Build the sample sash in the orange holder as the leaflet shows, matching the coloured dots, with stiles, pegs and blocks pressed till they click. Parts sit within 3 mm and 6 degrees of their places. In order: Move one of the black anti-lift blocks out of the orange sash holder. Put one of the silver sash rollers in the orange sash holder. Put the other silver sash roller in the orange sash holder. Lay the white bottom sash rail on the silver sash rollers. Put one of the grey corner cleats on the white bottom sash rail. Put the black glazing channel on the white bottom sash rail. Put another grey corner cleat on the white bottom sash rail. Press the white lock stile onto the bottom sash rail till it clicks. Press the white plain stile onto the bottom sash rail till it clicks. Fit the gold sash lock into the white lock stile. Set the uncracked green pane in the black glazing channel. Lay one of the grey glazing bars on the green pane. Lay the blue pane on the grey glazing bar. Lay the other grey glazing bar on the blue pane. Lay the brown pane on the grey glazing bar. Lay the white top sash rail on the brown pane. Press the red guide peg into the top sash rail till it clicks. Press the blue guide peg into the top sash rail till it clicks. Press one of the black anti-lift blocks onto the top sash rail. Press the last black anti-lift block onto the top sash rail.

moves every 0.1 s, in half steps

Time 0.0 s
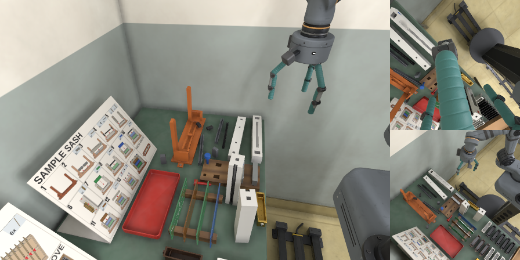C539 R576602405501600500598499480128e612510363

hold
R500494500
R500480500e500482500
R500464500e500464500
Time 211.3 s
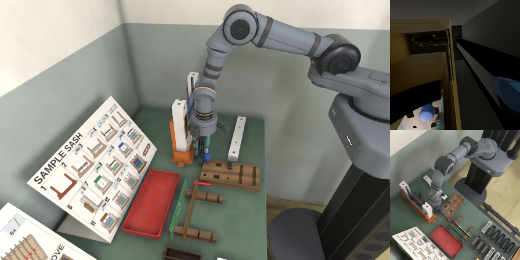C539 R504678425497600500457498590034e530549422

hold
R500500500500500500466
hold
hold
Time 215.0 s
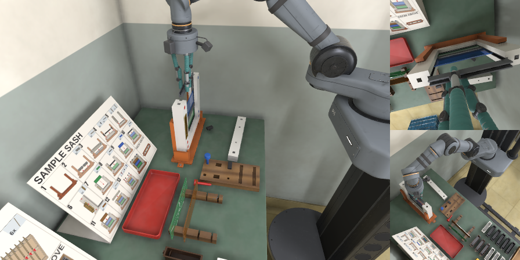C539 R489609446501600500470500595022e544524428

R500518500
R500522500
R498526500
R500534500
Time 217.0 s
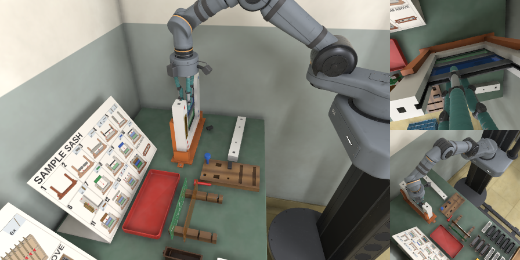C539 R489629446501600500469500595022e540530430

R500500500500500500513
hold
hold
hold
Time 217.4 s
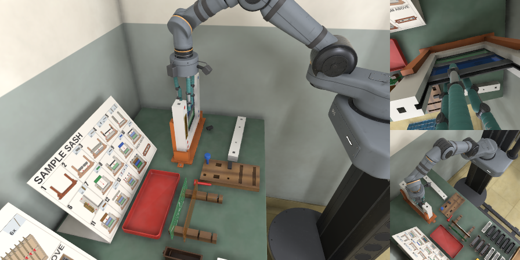C539 R489629446501600500469500595035e540530430

hold
hold
hold
hold
R500474500e511494503
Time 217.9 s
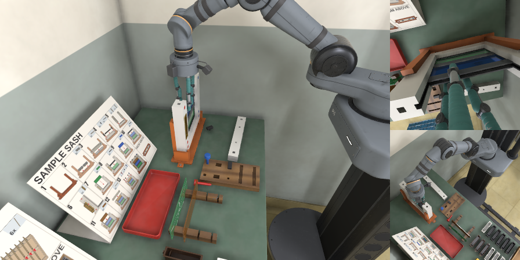C539 R489629446501600500469501595035e540530430

R504446499
R516432498
R529434493
R554442484
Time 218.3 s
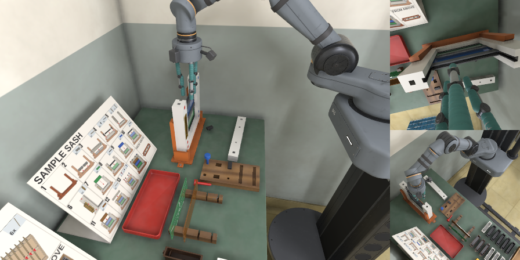C539 R493615445500600500469500595035e546523429

R576458473500500500496
R562488445
R535518419
R505542404
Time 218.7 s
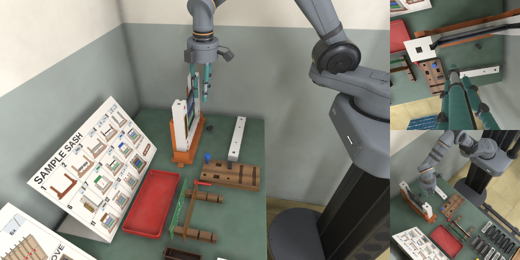C539 R504614432499600500469499595031e557513423

R488552404
R487552406
R487552406
R487552406
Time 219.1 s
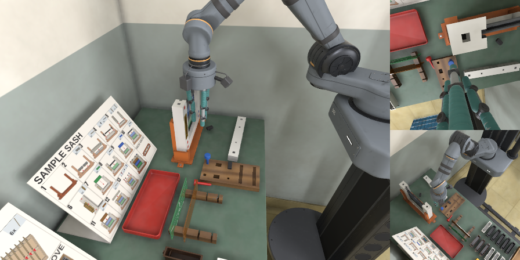C539 R501625412500600501469500595031e550515413

R485552407
R487552406
R487552406
R487552406
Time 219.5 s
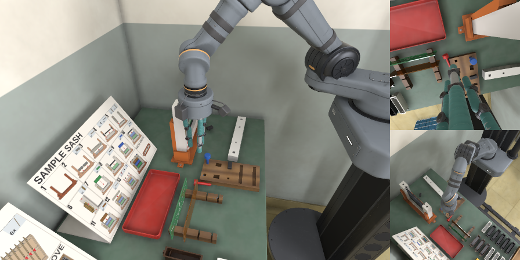C539 R499637392500600501469500595031e542521400

R487552406500500500500
R487552406
R485550407
R485550409
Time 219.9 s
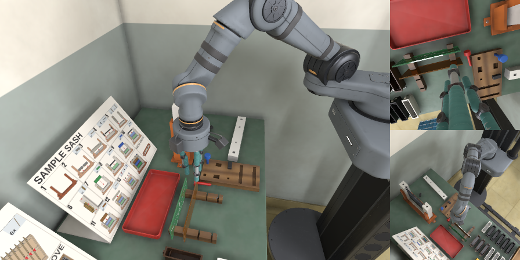C539 R496648372501600501469499595031e534530385

R486548413
R490540428
R493528448
R496514474
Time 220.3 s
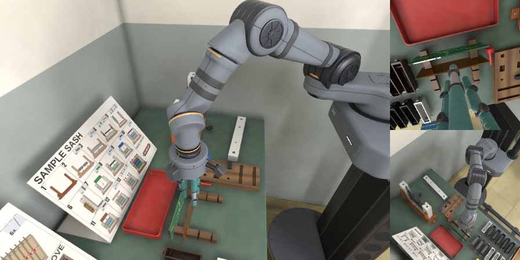C539 R494656358501600501469499595031e530538373

R498504492
R500500500498502500500
hold
hold
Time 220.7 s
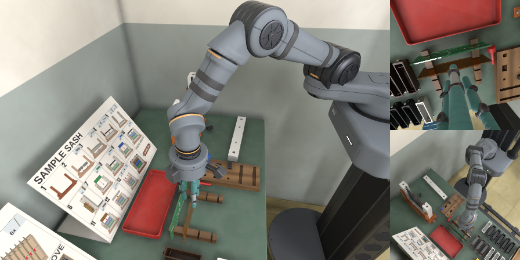C539 R494656357501600501470500595031e530538373

R498522500
R499544502
R499550502
R498540500500498502500
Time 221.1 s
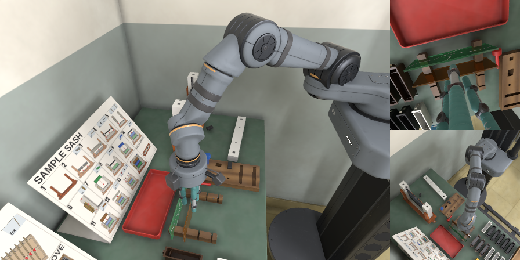C539 R493665358501600501470500595031e528544372

R500522498
hold
hold
R500500502500500500469
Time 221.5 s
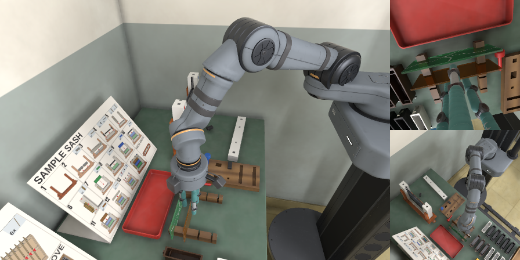C539 R493666357500600501469499595031e527546371

hold
hold
hold
hold
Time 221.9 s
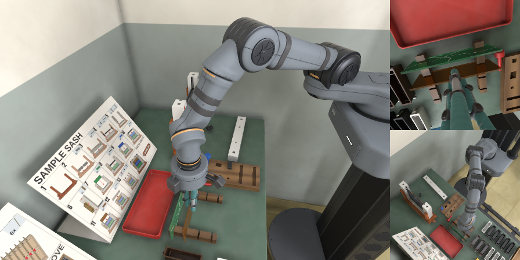C539 R494666358500600501469499595010e527546371

hold
hold
hold
hold
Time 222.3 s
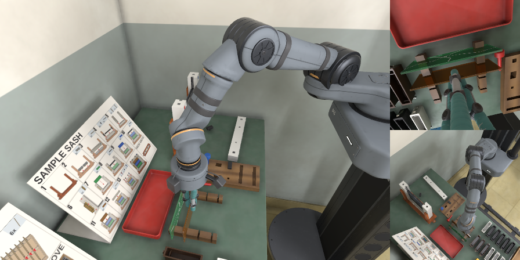C539 R494666358500600501469499595009e527546371

hold
R500470500
R500442500
R501426506
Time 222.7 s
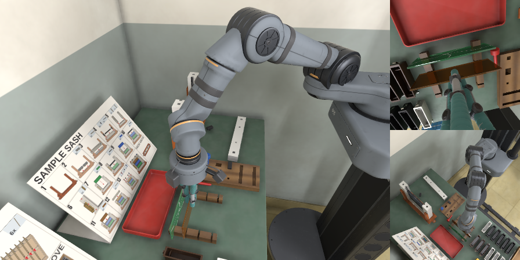C539 R493658358500600501469499595009e529541372

R506426515e529452526
R510430539e531450542
R515432566
R519434584
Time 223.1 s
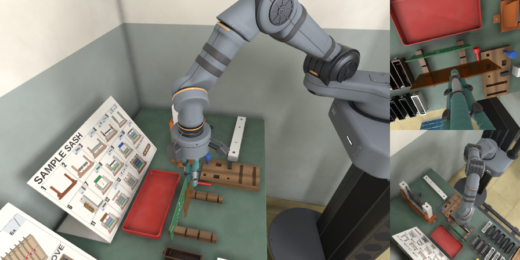C539 R496643368499600500469499595009e536530381

R520434586
R519432584
R519432584
R520434586
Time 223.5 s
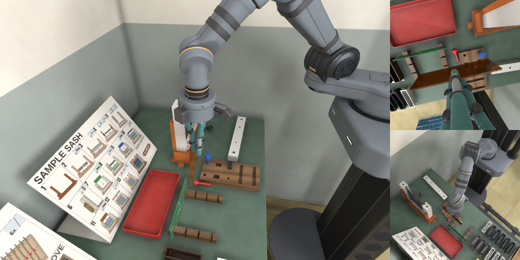C539 R500629386499600500469499595009e544519394

R520434586500502498500
R520432586
R518432586
R517432584
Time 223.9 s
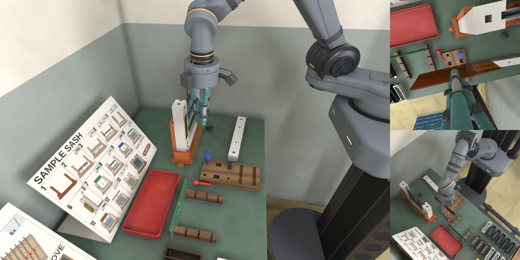C539 R504614404500600500470500595009e554511406

R517434584
R517434584
R512436588
R496448592
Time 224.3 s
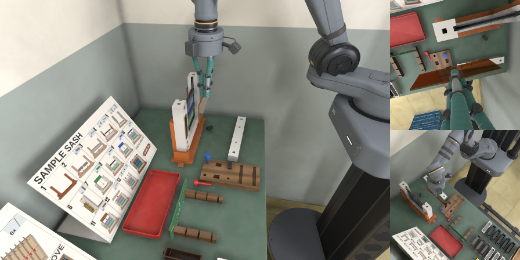C539 R507600423500600500470500595009e562507415

R477462595
R457478598
R445490594
R442496589
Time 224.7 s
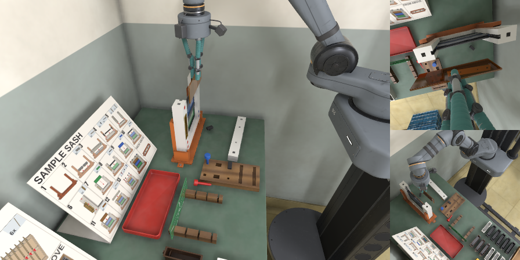C539 R498596443501600499470501595009e555514425

R446498580
R461508557
R475518533
R487514516
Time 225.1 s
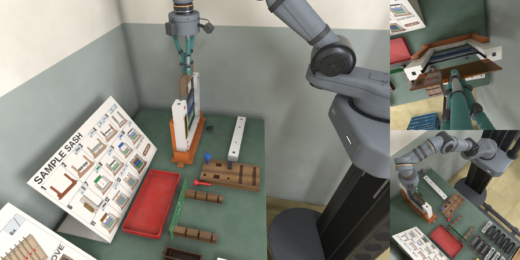C539 R491598454501600499470501595009e545524432

hold
hold
hold
R501508498501498498500
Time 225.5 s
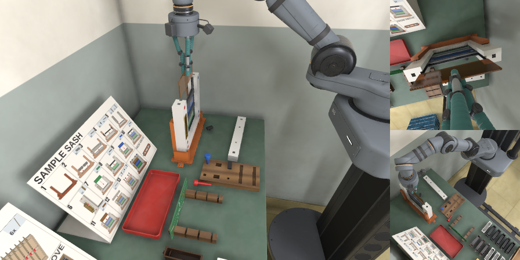C539 R490598454501600500470500595009e545524432

R501516498
R500522498
R500522500
R500526502
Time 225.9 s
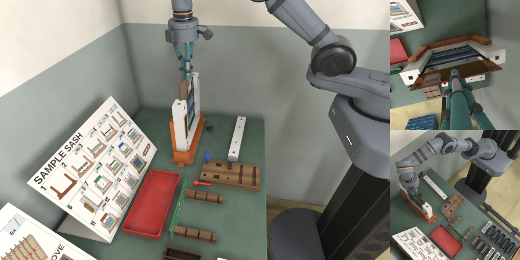C539 R490603454502600501469500595009e544525432

R500532500
R500538500
R500538500
R500524500
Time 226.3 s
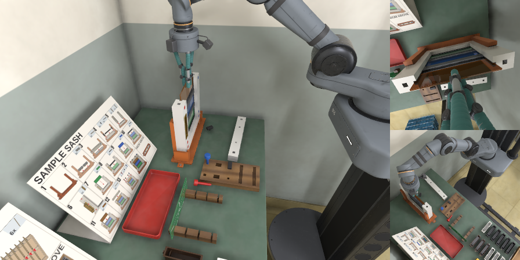C539 R490611454502600501469500595009e544526432

hold
hold
hold
R500506500
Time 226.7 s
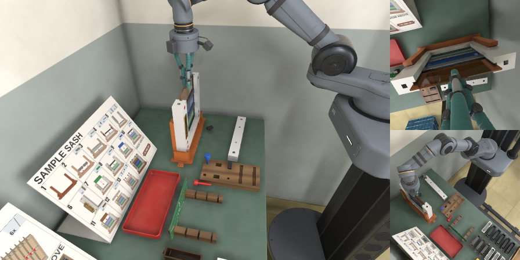C539 R490612454502600501469500595009e544526433

R502512500500502500500
R502514500
R502512500
R500512500
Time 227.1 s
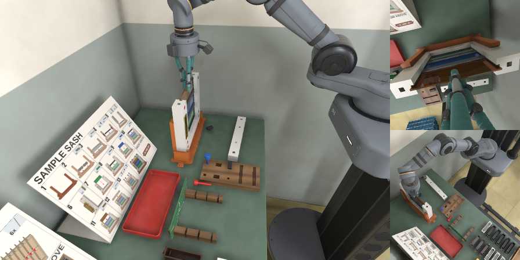C539 R491615454501600501470500595009e543527433

R500510500
R500506500
hold
hold
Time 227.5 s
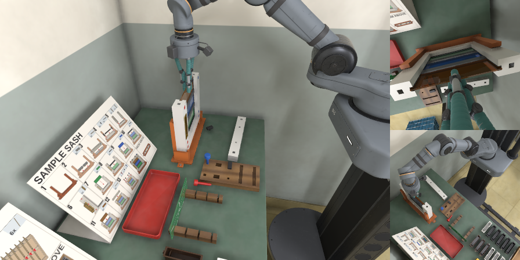C539 R490616454501600501470500595009e543527433

R500500500498500500513
hold
hold
hold
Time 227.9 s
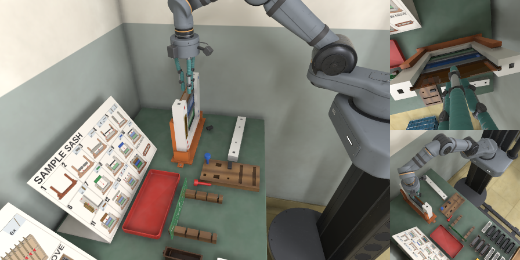C539 R491616454501600500470501595022e543527433

hold
hold
R502474500
R503448497
R517440494
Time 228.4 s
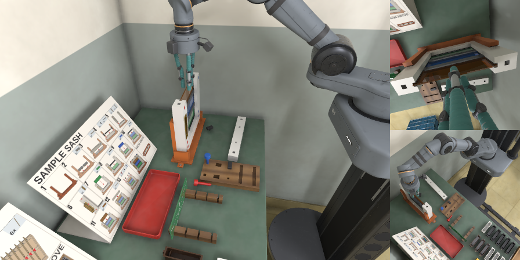C539 R491610454501600500470501595022e544525433

R535454491
R564482486500502500500
R586510480500502500540
R591540483498502500540e569462503
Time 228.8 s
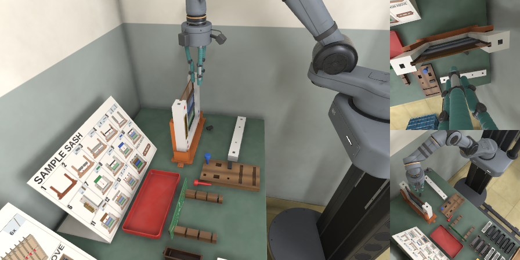C539 R503606451500600500471500596022e556515430

R580562488498502499540e548482511
R567580495499502496540
R557588498500502498540
R555590498500504500535
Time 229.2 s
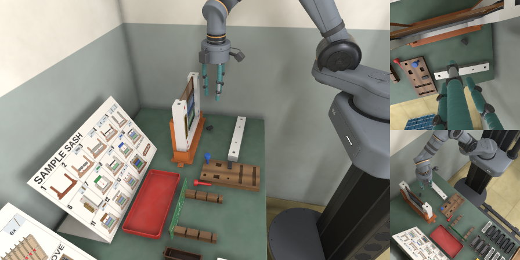C539 R518622449501600500472500596053e563513433

R558588500
R558586502498502500500
R556588502
R556588500500502500500
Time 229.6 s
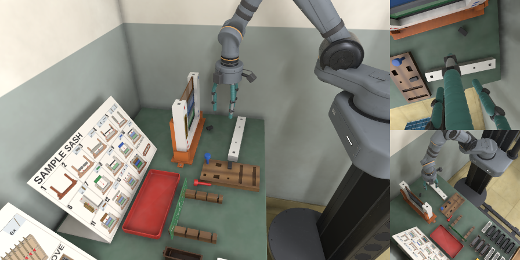C539 R531641449500600499474501596079e561517438

R556588500
R554586501500502500500
R552580501500504500500
R544566501
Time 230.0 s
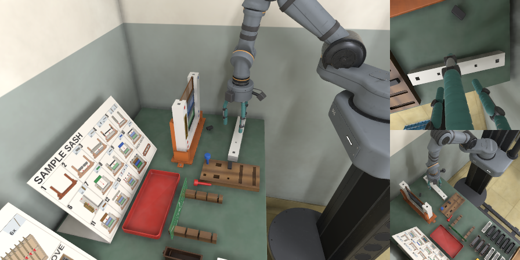C539 R543660449501600499476501597079e555528444

R531548500
R516524500
R504506499500500500500
hold
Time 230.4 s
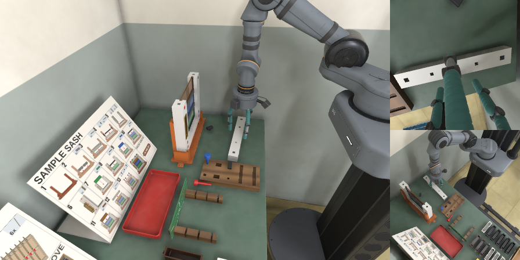C539 R547667449501600500476500597079e553534446

hold
R500500500
hold
R500512502
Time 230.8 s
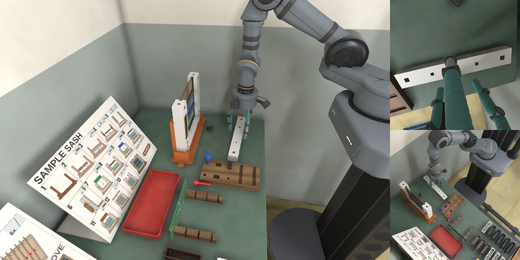C539 R547667449501600500476500597079e553534446

R500532502
R500546502
R500546500
R498532500
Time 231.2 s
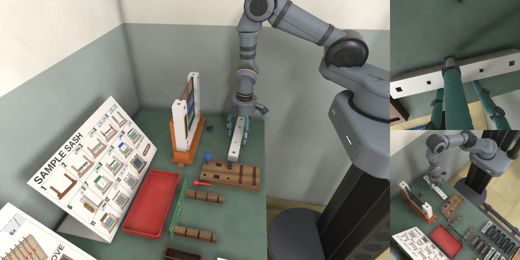C539 R547676449501600499476501597079e550541448

hold
hold
R502500500500500500460
R502500500500500500460
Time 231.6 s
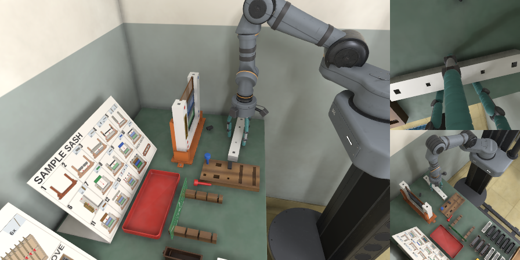C539 R547677449501600500476501597077e549543448

R500500500500500500460
R500500500500500500460
R500500500500500500460
R500500500500500500460
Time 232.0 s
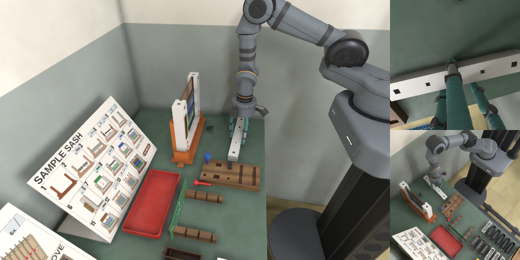C539 R547676449501600500476501597058e549543448

R500500500500500500490
R500500500500500500490
R500500500500500500490
hold
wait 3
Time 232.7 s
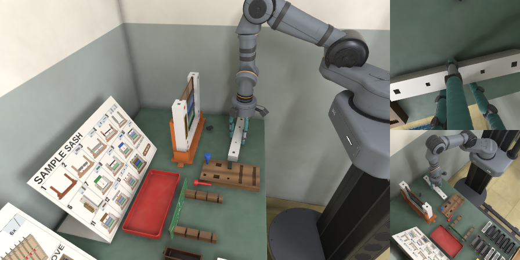C539 R547676449501600500476501597057e549543448

R500472500
R498444500
R492428500
R482424501
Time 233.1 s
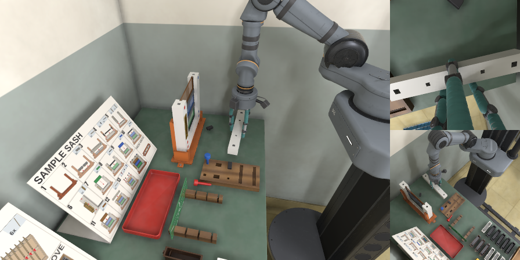C539 R546665449501600500476500597057e553534446

R463420501
R447416503500498500500
R441412505500496500500
R439410505
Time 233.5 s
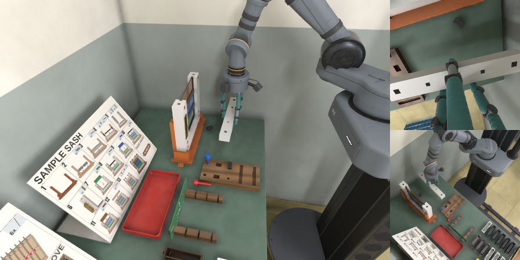C539 R535646450501600500475501597057e559521441

R439410505500498500500
R439412505500498500500
R437412506502496500500
R437414504
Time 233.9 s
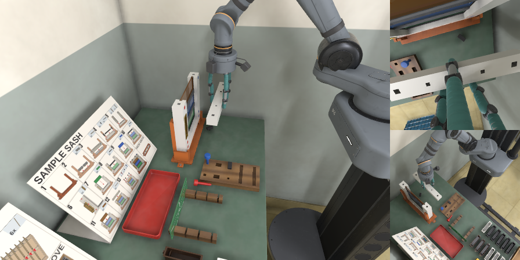C539 R522627451501600500473500596057e563514436

R439414503500498502500
R437412506500498502500
R436416506500496500500
R427424506
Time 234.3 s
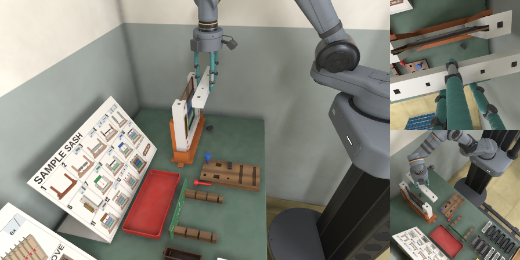C539 R509609452501600499471501596057e560513432

R417450507
R415478505502498501500
R433506505
R458518504
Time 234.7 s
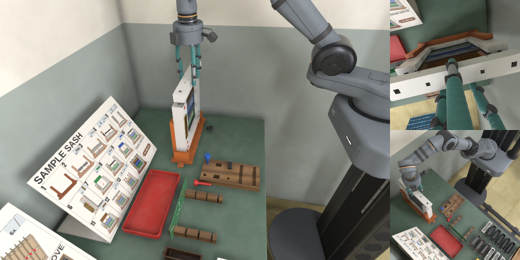C539 R493605453502600500470500595057e548522432

R483514504500498502500
hold
hold
hold
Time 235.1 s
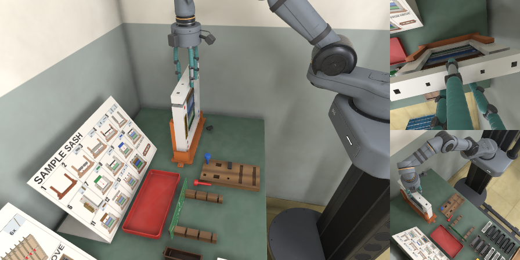C539 R492606454501600500469500595057e546524432

R498506500
R498512500500502502500
R500512500
R500508500
